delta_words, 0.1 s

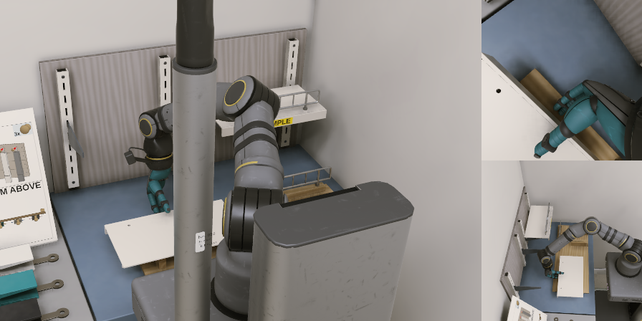R -138 956 1291, 30 67 -67, -28 74 61, 52, tips 13 -18 100, 18 47 106, 3 47 106. Base. Camera 1775, 2 53 85, 100 -4 0

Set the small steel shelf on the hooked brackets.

R right 8 down 4 near 17 tipnear 3 tipright 2 open 1t500500500 B500500500
